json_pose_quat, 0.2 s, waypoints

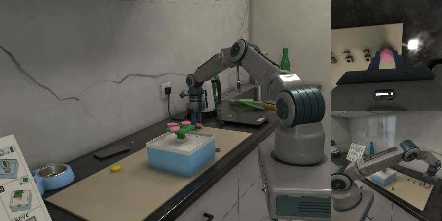R 439 -549 34, 0 1 -100, -42 -91 -1, 36. Base. Camera 260 975 506, 21 -95 -25, -98 -20 -7
{"arm": {"position": [0.439, -0.549, 0.034], "rotation": [0.006, -0.977, 0.214, 0.000], "gripper": 0.036}, "base": [0.000, 0.000, 0.000]}

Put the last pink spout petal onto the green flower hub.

{"arm": {"position": [0.439, -0.550, 0.040], "gripper": 0.024}}
